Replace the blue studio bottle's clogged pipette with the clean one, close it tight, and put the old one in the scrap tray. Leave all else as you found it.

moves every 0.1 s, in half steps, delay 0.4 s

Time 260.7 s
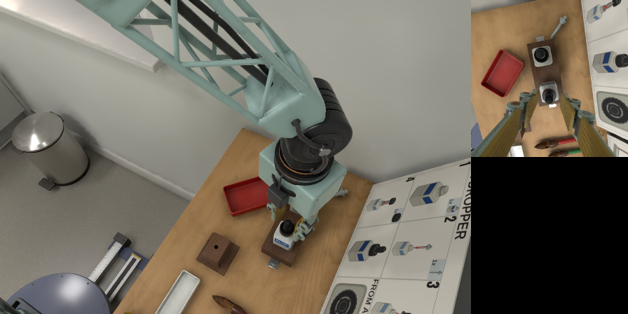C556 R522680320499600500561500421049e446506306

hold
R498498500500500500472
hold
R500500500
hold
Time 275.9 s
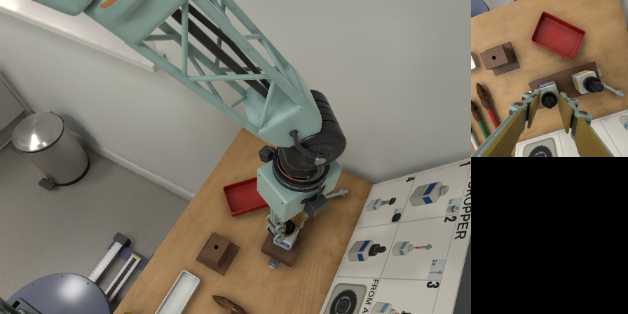C556 R522683320500600500591500541041e447508306

R500500500500582500500
R500500500500582500500
R500500500500582500500
R500500500500582500500
R500500500500582500500
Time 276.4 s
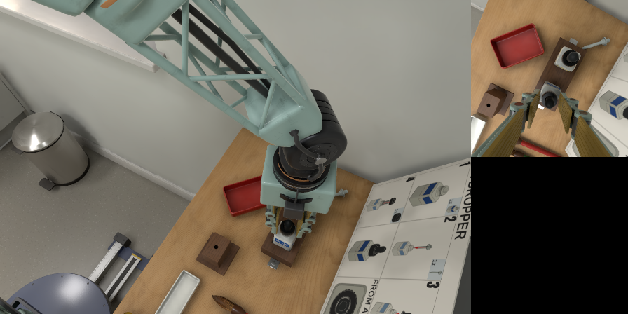C556 R522683320500600500596500472041e447508306

R500498500500578498500
R500500500500548498500
R500500500500516500500
hold
R500500500500498500481
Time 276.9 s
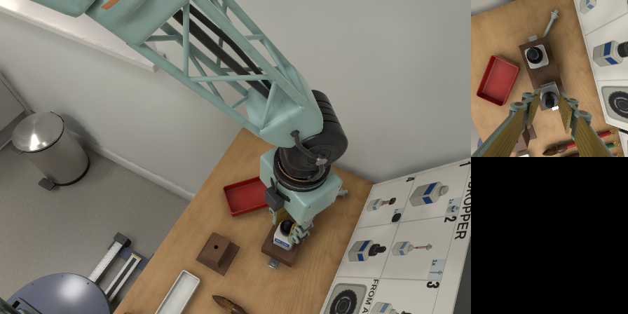C556 R522683320500600500543500410041e447508306

hold
hold
hold
hold
hold
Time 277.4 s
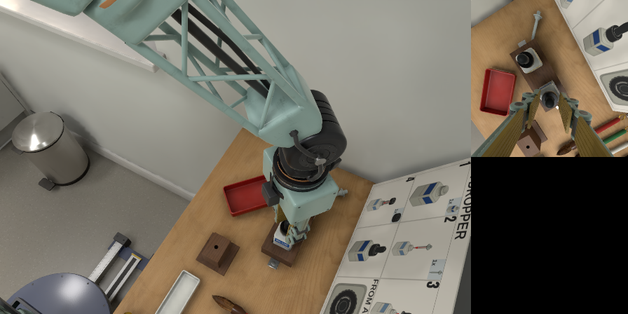C556 R522683320500600500537500407041e447508306

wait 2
R500500500500468500500
R500500500500434500500
R500500500500420500500
R500500500500420500500
R500500500500420500500
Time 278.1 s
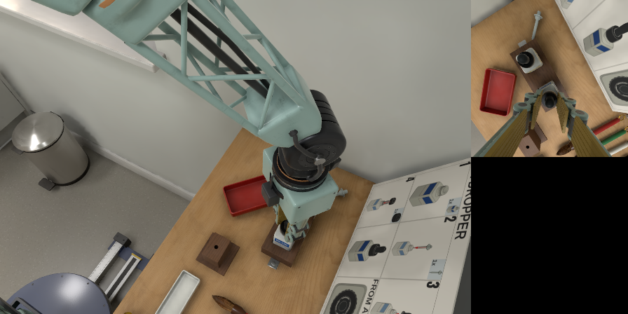C556 R522683320500600500537500407032e447508306

R500500500500420500500
R500500500500420500500
R500500500500420500500
R500500500500420500500
R500500500500420500500
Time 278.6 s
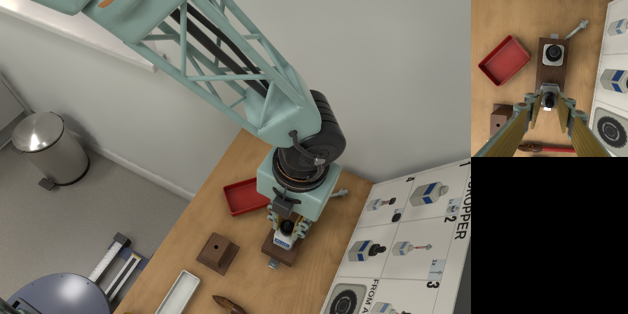C556 R522683320500600500591500459032e447508306

R500500500500420500500
R500500500500420500500
R500500500500420500500
R500500500500420500500
R500500500500420500500
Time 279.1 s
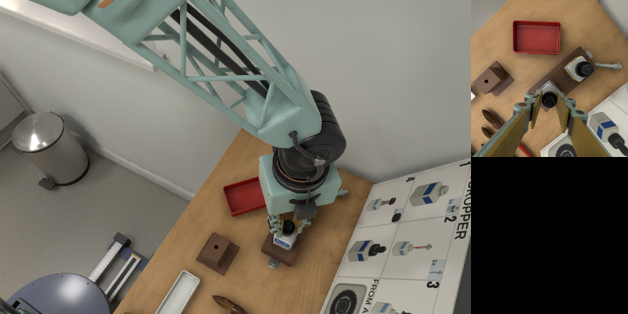C556 R522683320500600500594500533032e447508306

R500500500500420500500
R500500500500420500500
R500500500500420500500
R500500502500420500500
R500500502500420500500
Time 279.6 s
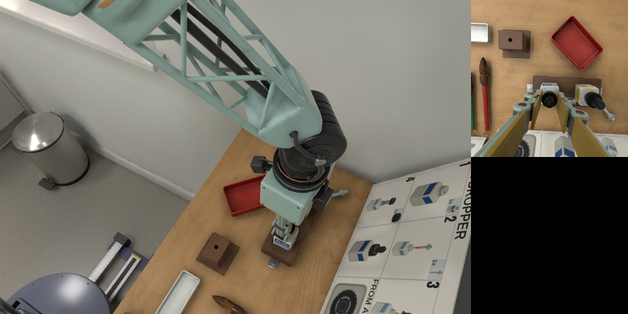C556 R522683320500600500545500589032e447508306

R500500500500420500500
R500500500500420500500
R500496500500438500500
R500490500500470500500
R500482500
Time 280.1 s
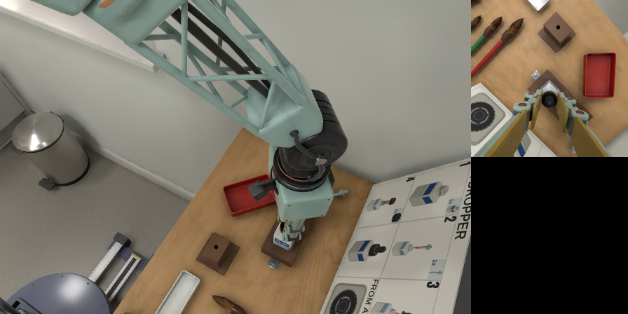C556 R522682320500600500472500596032e447508306

R500478500
R500482500
R500490500
hold
hold
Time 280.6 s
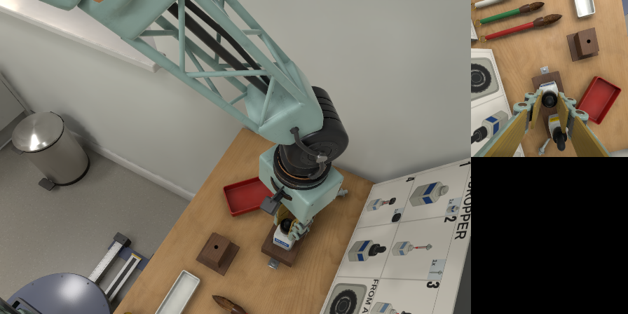C556 R522680320500600500440500580032e446507306

R500488500
R500472500
R500460500
R496458500
R482470507500506500500
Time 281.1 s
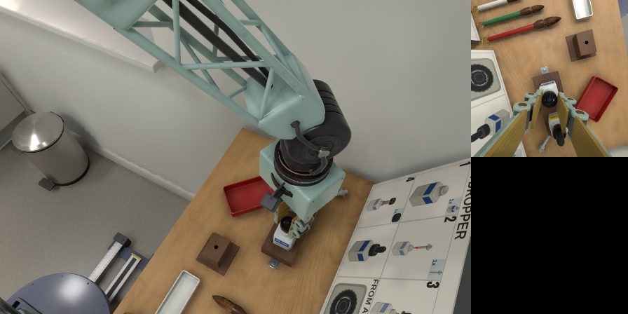C556 R522678320500600500440500580032e445505306

R463480515500512500500
R445500522498524500500
R438514524498532502500
R441534522500536504500
R453552517500538504500
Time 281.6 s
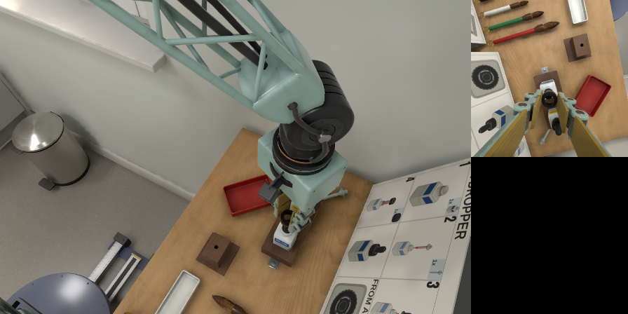C556 R521669321500600500441500581032e441499305

R467568514502538502500
R479574510502538502500
R486576505500538500500
R490576503500536500500
R494576502500532498500
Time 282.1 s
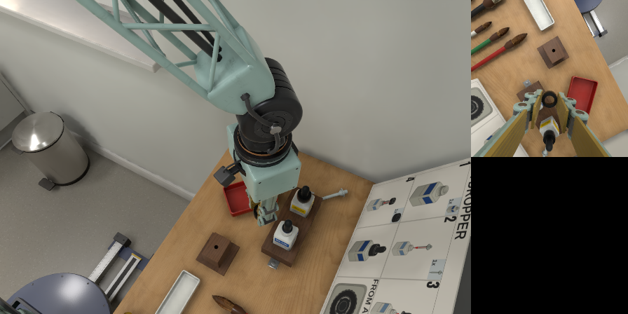C556 R506675326500600499467501594032e438496310

R498572500502526498500
R498556500502514498500
R498534500
R498518500
R500512500
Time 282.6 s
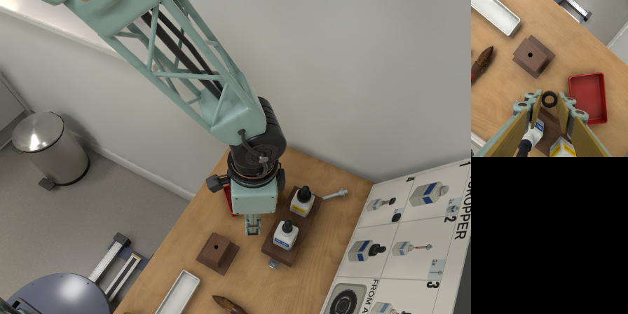C556 R502696328499600499501501600032e446509314

hold
hold
R500502500500500500514
hold
hold
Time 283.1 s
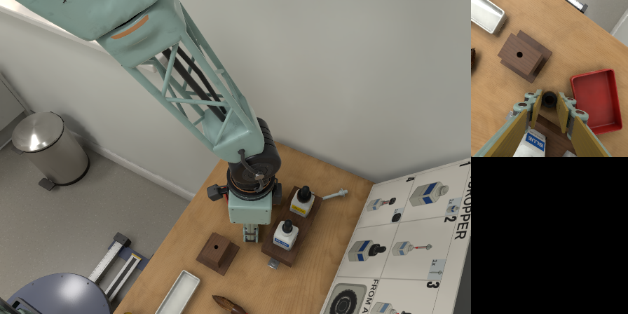C556 R502705328500600500507500600032e450516315

hold
R500496500
R500476500
R500454500500502500488
R502436500500512500500
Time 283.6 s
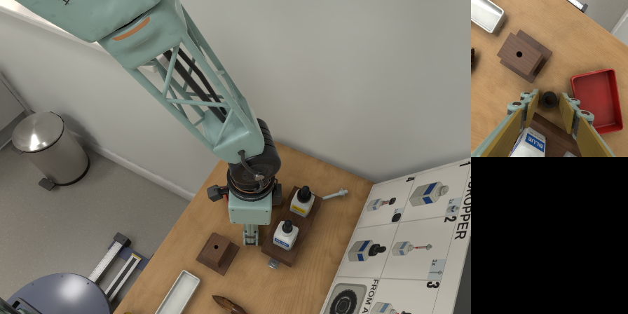C556 R502705328500600500507500600046e450516315

R502432500500522500500
R504434498500530502500
R504436498500536502500
R510440497498538502500
R512442495498536502500
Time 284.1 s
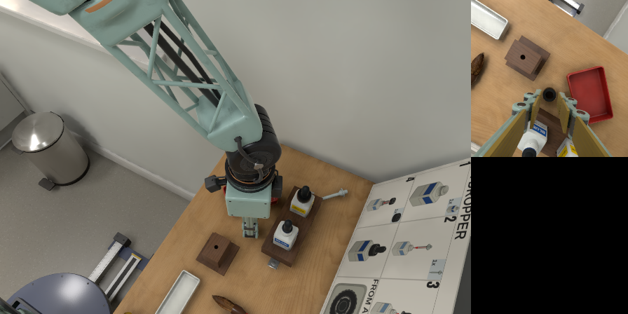C556 R503695328501600500513500599034e446509314

R518442493500536502500
R523446490500536502500
R533452488500536500500
R541464483500536500500
R551478480500536502500
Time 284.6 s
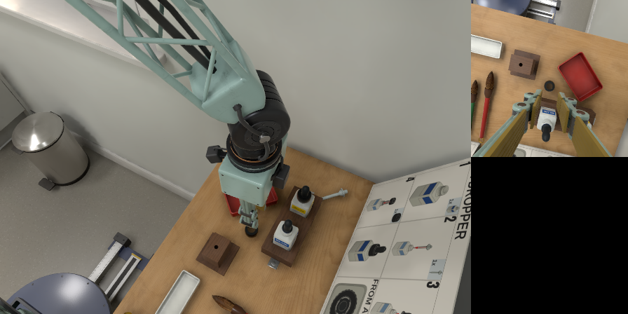C556 R504678327500600500544500590034e439498311

R555492480500536502500
R551508480500528500500
R541518483500518498500
R523514490500508498500
hold
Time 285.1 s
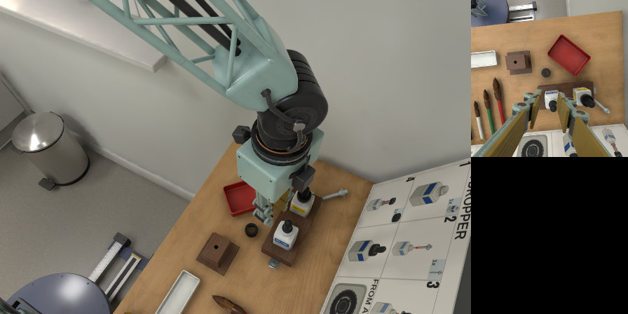C556 R515668323499600500572500569034e437495307

R500500500500500496500
hold
hold
R500516500
R500530502
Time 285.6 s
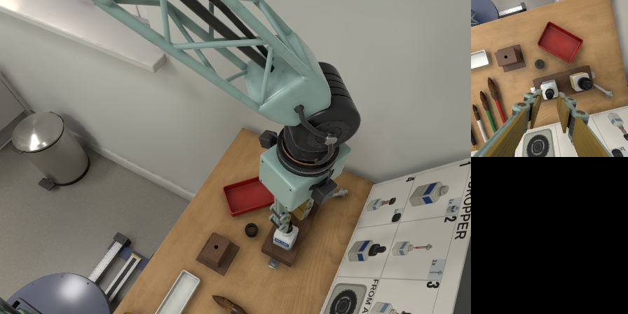C556 R522670320499600500580501560034e443501305

R500538502
R500530502
R500522500
R500518500
hold
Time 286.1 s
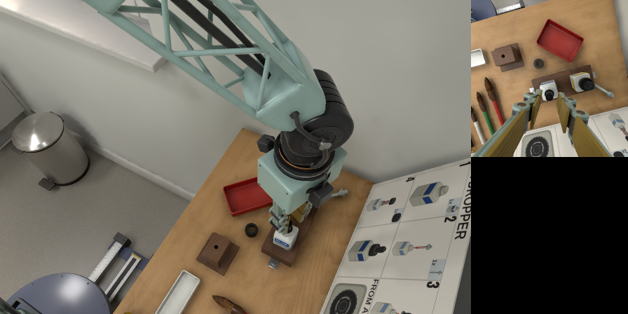C556 R522675320500600500580500560034e444503305

R500502500
hold
R500500500500500500476
hold
hold
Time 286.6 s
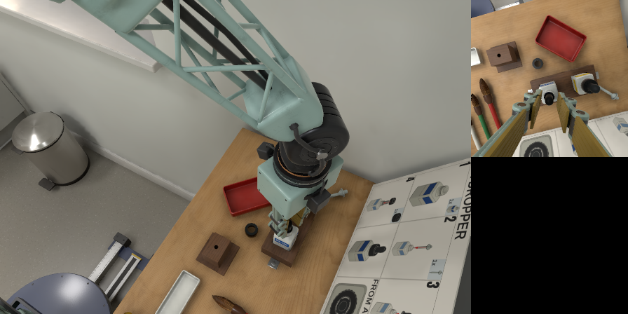C556 R522679320500600500580500560034e446506306

hold
hold
hold
R500498500
R500482500500500500493
R502464498
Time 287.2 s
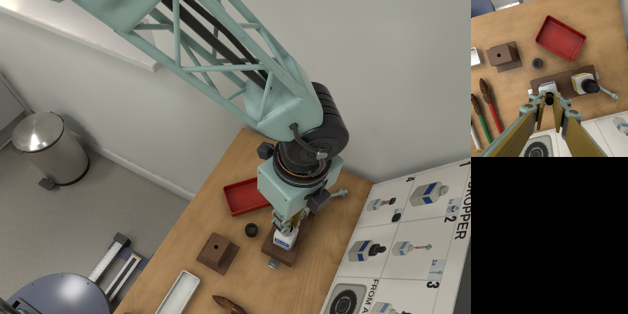C556 R522679320500600500580500560016e446506306

R513466489500506500500
R529484482500516502500
R540504475500526502500
R544512471500532500500
R544518471500536498500
R542524473500538498500
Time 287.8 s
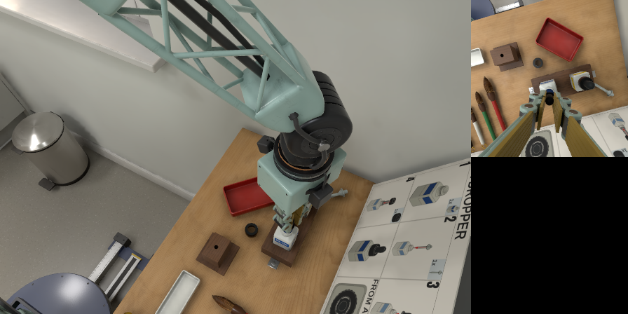C556 R523673319501600500581499559016e444502305

R536532475498538498500
R533540480498536496500
R525546484500536496500
R519550489500538496500
R513554491500538496500
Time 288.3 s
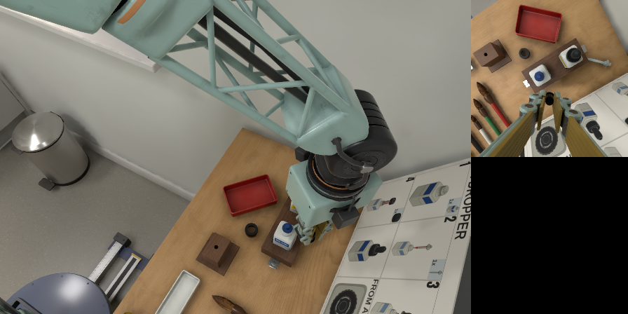C556 R534676312498600501595501532015e450511300

R510554495500536498500
R506558496500532498500
R504560498500526498500
R500550500500516498500
R500532500
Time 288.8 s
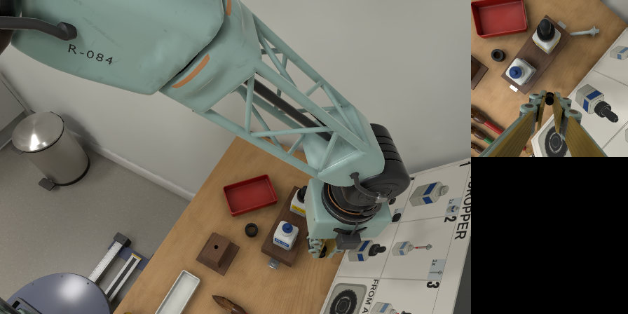C556 R541689308499600500600501497015e457523298

R498518500
R500512500
R500506500
hold
hold
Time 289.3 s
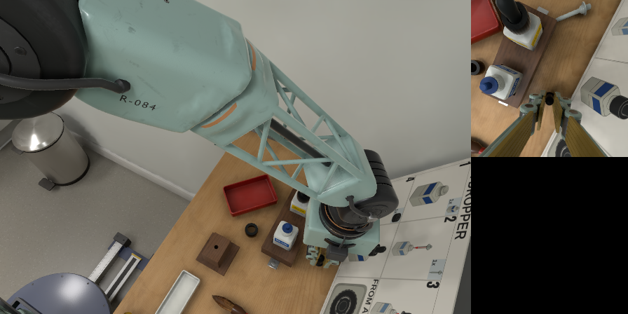C556 R542702308499600500597501477015e461532298

R500502500500500500514
hold
hold
hold
hold
hold
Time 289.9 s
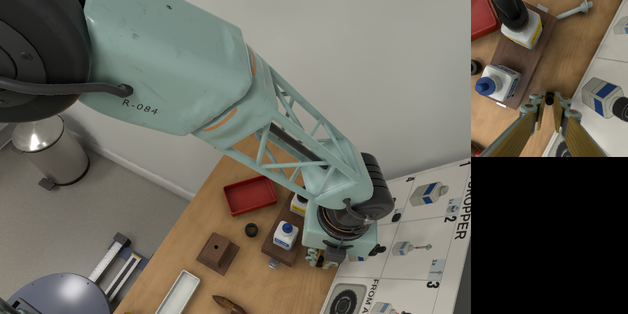C556 R542703308500600500597500477016e462533298

R500492500
R500480500
R500466500
R500458500
R496456500506500500496
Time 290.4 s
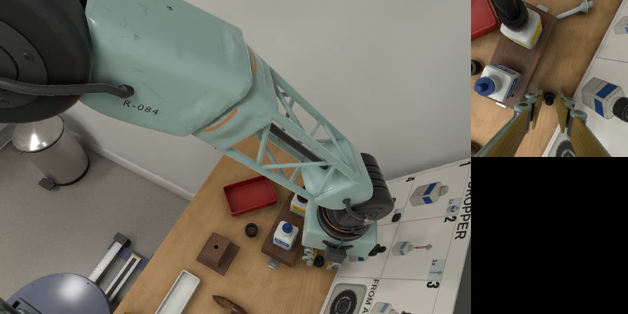C556 R542703308500600500597500477030e462533298

R494456502520500497500
R492460501532498494500
R488466501538498493500
R486472503542498495500
R482474503544498495500
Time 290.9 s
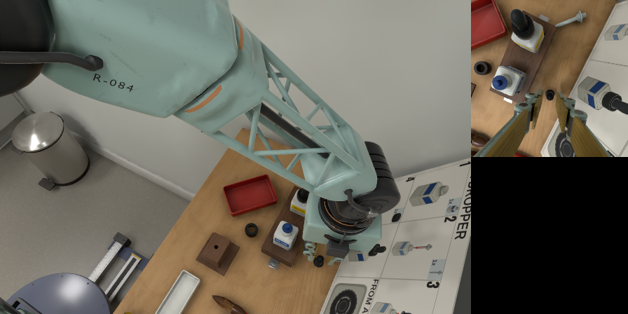C556 R541694308501600503597500477030e459526297

R482476501544498493500
R480478503544498493500
R478480504544498493500
R478480504544498493500
R476480506544498493500
